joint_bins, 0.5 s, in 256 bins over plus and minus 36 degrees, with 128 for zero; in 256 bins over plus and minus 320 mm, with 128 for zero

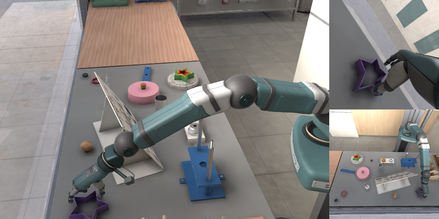R joints -24 66 52 15 -12, 786 335 52, 21 -5 -98, 82 55 15, 52, tips 15 1 125, 15 93 125, 6 43 74. Torso joints 590. Base. Camera 387 964 873, 18 -80 -57, -98 -22 -1

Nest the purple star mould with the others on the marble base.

128 136 125 122 128 118 128 130 128 128 126 128 128 128 128 128 128 128 128
